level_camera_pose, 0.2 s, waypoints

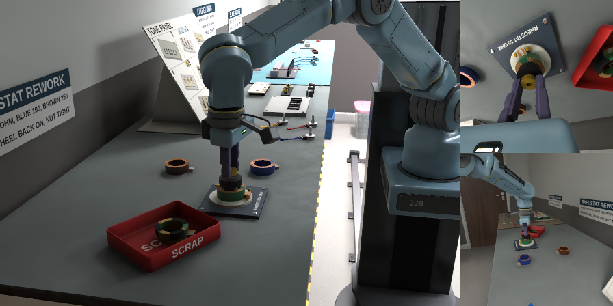R -11 335 796, 0 100 0, -43 0 -90, 22. Camera 405, -1 35 94, 100 2 0
R497584449500600500457500410022

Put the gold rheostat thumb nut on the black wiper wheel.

R496584450500600501419500441017
